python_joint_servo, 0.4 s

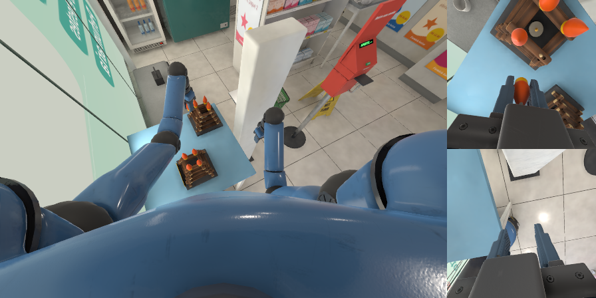R joints 5 3 115 0 -112 -25, 455 -248 152, 10 -1 -99, 34 -94 4, 42. L joints -9 43 63 0 -105 -31, 661 124 203, 0 0 -100, -64 -77 0, 25. Torso joints 756. Base. Camera 90 -7 860, 41 -5 -91, -11 -99 0
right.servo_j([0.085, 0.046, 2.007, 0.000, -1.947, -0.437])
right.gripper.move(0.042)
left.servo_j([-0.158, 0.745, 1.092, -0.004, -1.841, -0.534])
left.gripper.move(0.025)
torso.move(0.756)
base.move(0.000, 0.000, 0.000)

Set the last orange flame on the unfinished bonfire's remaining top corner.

right.servo_j([0.083, 0.045, 2.008, 0.000, -1.948, -0.435])
left.servo_j([-0.238, 0.851, 0.815, 0.000, -1.667, -0.453])
left.gripper.move(0.000)
base.move(0.000, 0.000, -0.001)
